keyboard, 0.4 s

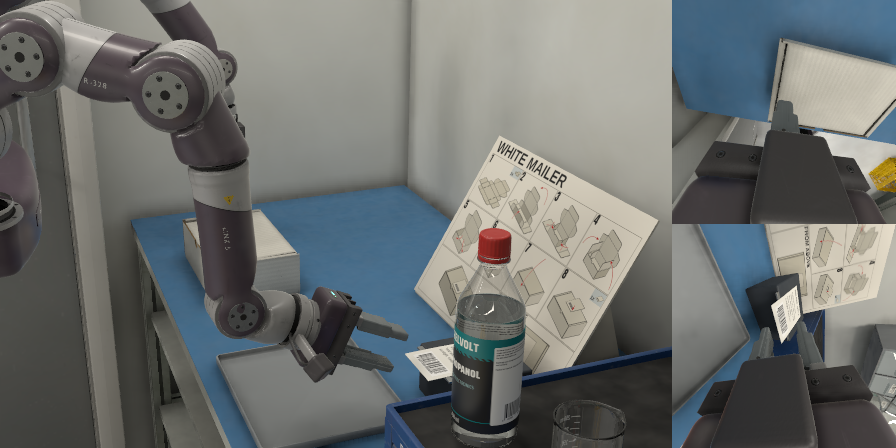R 65 606 1101, 85 43 31, 41 -90 13, 36. L -215 575 1658, 0 100 1, 36 1 -93, 0. Base. Camera 1494, 0 37 93, 100 1 0

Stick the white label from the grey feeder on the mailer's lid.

R> d27 f18 w8 i2 q1 l5
